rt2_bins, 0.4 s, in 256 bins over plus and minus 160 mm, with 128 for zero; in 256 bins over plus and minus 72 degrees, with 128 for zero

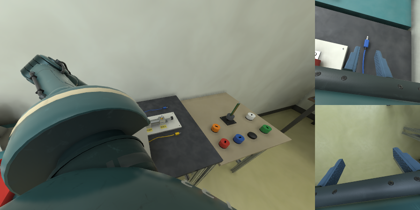R 275 -511 358, 0 0 -100, 0 100 0, 110. L -62 737 70, -68 21 -70, 30 95 -1, 34. Base. Head 55 41. Camera 78 69 585, 44 62 -65, 82 -57 0

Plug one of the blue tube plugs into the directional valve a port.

0 128 128 128 128 128 128 0 123 130 125 128 128 128 191 128 128 128 128 128
